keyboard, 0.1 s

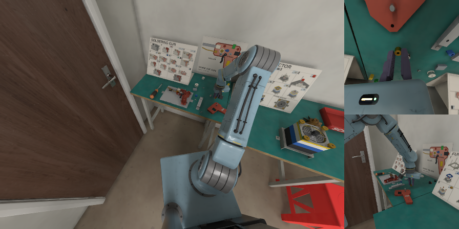R 329 639 619, 0 100 0, -99 0 -12, 15. Head -9 55. Camera 688, 0 82 57, 100 0 0

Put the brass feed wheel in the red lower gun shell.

> a25 r2 w7 x15
